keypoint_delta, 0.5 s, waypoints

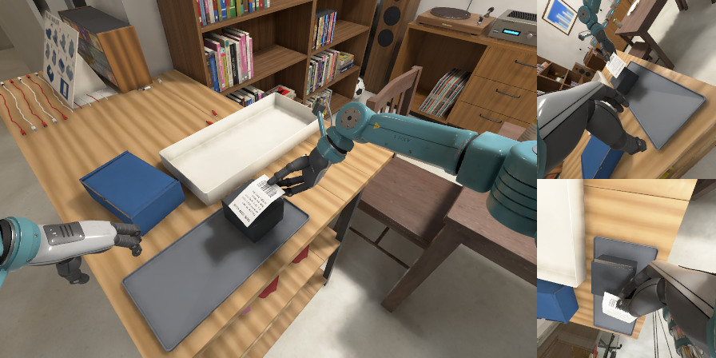R 12 444 415, -95 26 -20, 25 97 5, 0, tips 15 40 124, 20 50 125, 5 51 125. L -273 425 213, -11 99 13, -77 -1 -64, 70, tips 15 -4 125, 21 -89 125, 4 -89 126. Base. Head 0 46. Camera 597, 0 72 70, 100 0 0

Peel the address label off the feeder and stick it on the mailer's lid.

R499500499501499500501499500t502513495i500491496m500496498 L499500499497500497504500503t500499500i500500500m500500500 B413595436 E500500
